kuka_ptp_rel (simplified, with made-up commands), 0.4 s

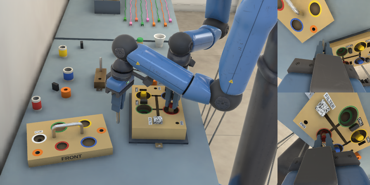R joints -57 -14 121 1 -101 -3, 234 24 82, 5 9 -99, 87 -50 0, 17. L joints -20 0 113 1 -107 -10, 422 89 113, 9 -5 -100, -50 -87 0, 11. Torso joints 795. Base. Camera 398 1070 827, -4 -83 -56, -100 2 4

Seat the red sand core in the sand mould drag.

R: PTP_REL {A1 -0.19, A2 -0.33, A3 -1.63, A4 -0.02, A5 1.97, A6 0.17}
R: GRIP(0.0)
L: GRIP(0.1)
